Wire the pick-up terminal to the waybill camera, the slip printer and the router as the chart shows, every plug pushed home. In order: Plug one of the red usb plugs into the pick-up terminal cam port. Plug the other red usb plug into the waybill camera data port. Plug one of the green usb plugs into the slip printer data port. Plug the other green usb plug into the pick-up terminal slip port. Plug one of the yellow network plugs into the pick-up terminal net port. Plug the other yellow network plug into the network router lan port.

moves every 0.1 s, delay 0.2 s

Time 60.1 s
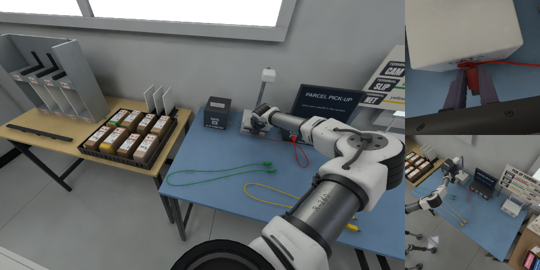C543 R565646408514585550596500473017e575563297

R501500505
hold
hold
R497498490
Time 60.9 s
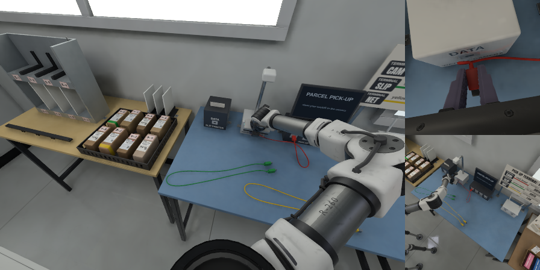C543 R563645399517583554595500470017e578558290

R497500487499517501500
R497500490500518501500e493494508
R497500490500518500500e492495510
R497501491499518500500
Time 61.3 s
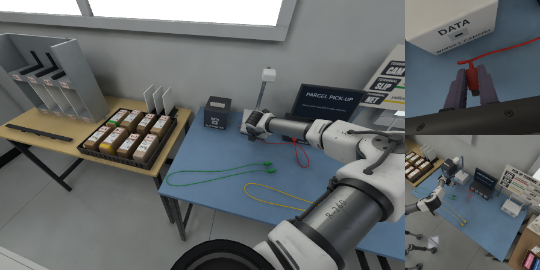C543 R561645393526583549587501451017e577555291

R497501491499518500500
R497501492499519500500
R497501491500519500500
R496501492500518500500
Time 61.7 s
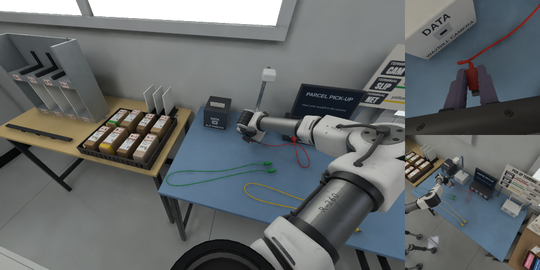C543 R560645389540583538569500427017e574555296

R496501491500518500500
R496501492499518500500
R497502492499519501500
R496502492500519501500
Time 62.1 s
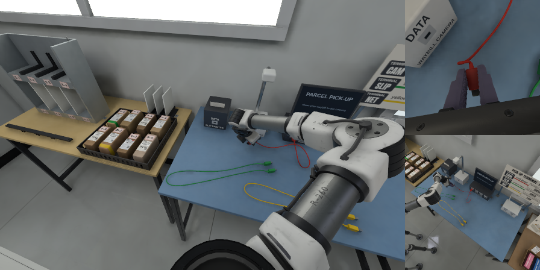C543 R558645386547583528550501413017e571557300

R496503492500518500500
R496503492500518500500
R495504492499518500500
R495505492499518500500
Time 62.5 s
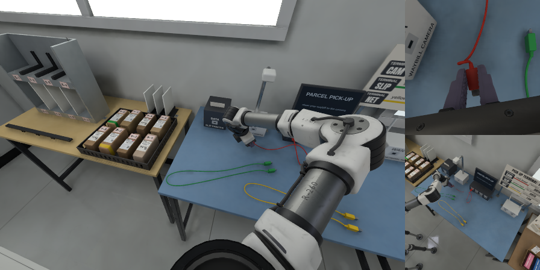C543 R557646383553584514525501403017e567559305

R496506492500518500500
R497508493500519500500
R497509494500518501500
R497513496499513501500
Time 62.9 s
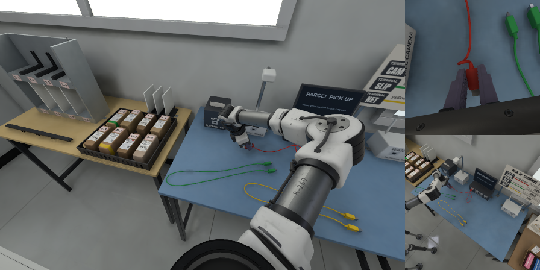C543 R555648379554584499498501400017e564563309

R499515497500508500500
R499513499500504500500
R500509500500501500511
hold
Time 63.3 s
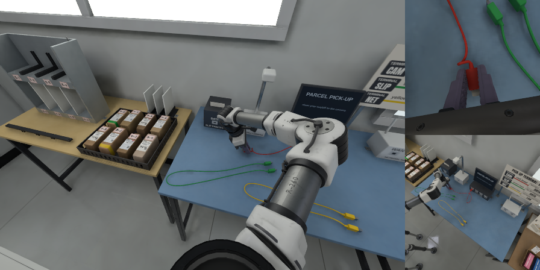C543 R554654377553584490481500402017e562568312

R500502500
hold
hold
hold
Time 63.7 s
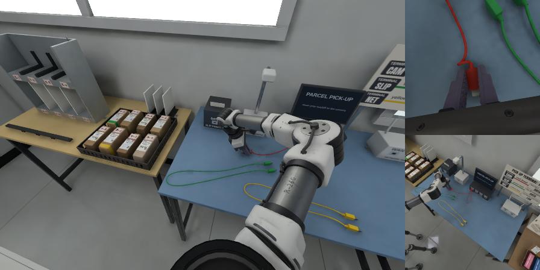C543 R554655378553584489480500402028e562568312

R500498500
R500493500
R499486500
R496482501
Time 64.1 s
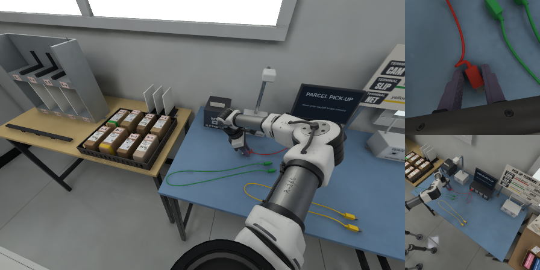C543 R554655377553584489480500402028e562568312

R494481501
R495488501
hold
hold
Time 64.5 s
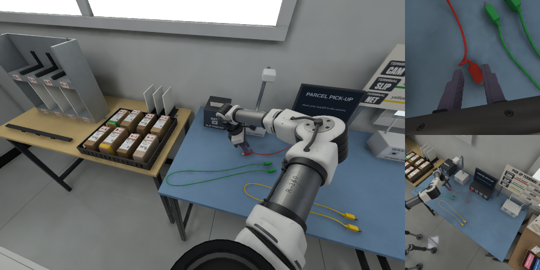C543 R552648378553584490481500402028e562564311

R500500500
hold
R500500500500496500500
R501500501500490500500
R502500501500485500500
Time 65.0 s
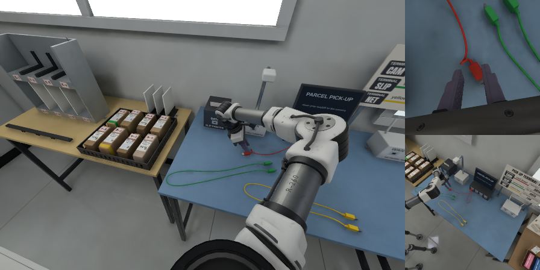C543 R552647378553584490482500402028e562564311

R502500501500482500500
R501500501500480499500
R501500501500480499500
R501500501500481500500
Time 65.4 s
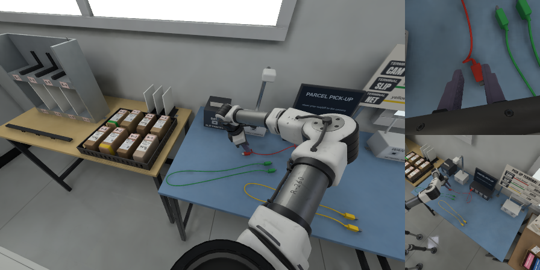C543 R553647378554584502504500400028e565561307

R501500501500481500500
R501500501500480500500e508490487
R501501501501480500500
R501500501501481500500
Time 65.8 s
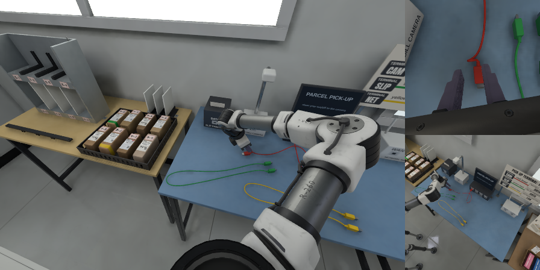C543 R553647379551584519536500407028e569557302

R500500501500481500500
R500500501500480500500
R501500501500480500500
R500500500500480500500e515504480
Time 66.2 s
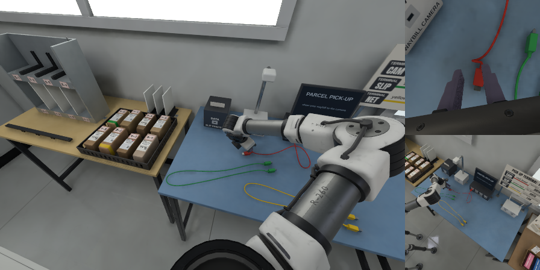C543 R553647379545584532558500418028e573554296

R500500501501481500500e516510480
R500500501501481500500
R500500501501480500500
R500500500501480499500
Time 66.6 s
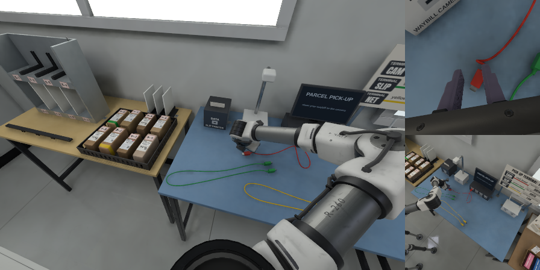C543 R553648380534583544579500438028e579556288

R501500500500481500500
R500500500500481500500
R500500500500481500500
R500500500501480500500e508504484
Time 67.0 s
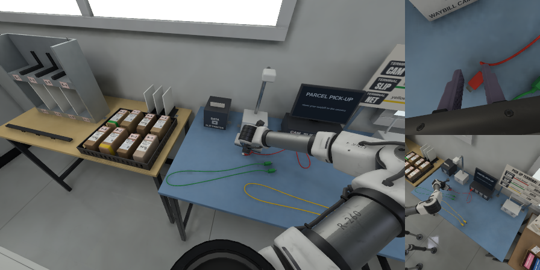C543 R553648380520583552593500463028e582555281

R500500500501480500500e509507483
R500500500501481500500
R500500500500481500500
R500500500500480500500e504502491
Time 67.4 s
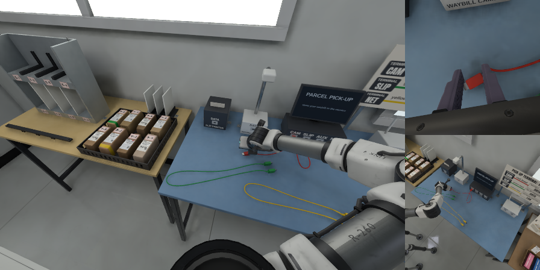C543 R553648380505583556600500492028e585556275

R500500500500480500500e507511489
R501500500501480500500
R500500500501480500500
R500500499500480500500
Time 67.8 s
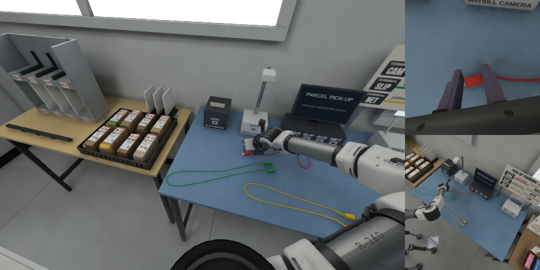C543 R553648380489583555598500520028e587558272

R499500499500480500500
R500500499501480500500
R500500499501480500500
R500500499500480500500
